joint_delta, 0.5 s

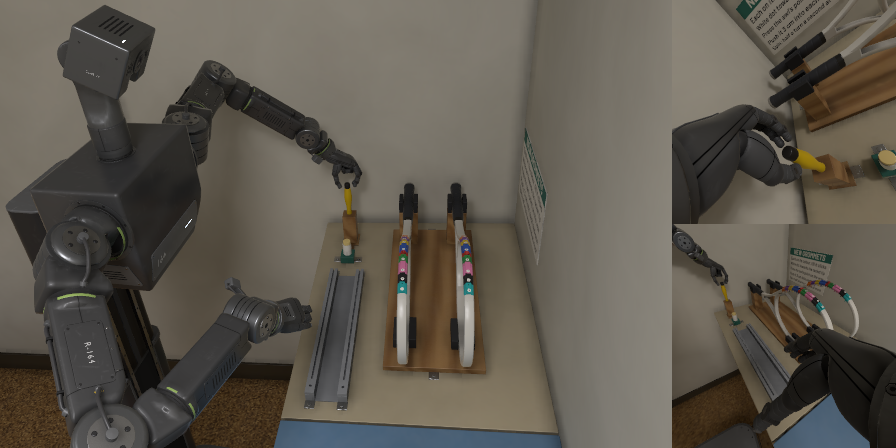R joints 52 54 -78 133 -112 43 -136, 316 -20 288, -44 41 -80, 74 67 -6, 81, tips 13 -10 103, 18 89 104, 3 90 105, -11 90 102, -24 88 86. L joints 75 106 -115 89 85 -14 15, 308 649 205, 0 0 -100, -91 -42 0, 30, tips 13 -18 104, 20 -61 105, 5 -62 105, -8 -34 56, -18 -33 50. Torso joints 890. Base. Camera 683 -836 1097, -23 80 -56, 97 22 -8

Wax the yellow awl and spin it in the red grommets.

Rt500500500r500500500 L496490487492497517508498t500499500i500502500m500503500r500499500l501500501 B500500500
